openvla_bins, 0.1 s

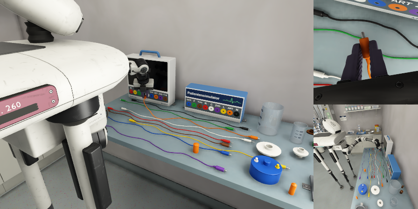R -69 -52 1209, 5 66 75, 100 3 -8, 13. Base. Camera 535, -2 -91 -42

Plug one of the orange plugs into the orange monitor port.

132 131 129 130 140 133 0 128 128 128
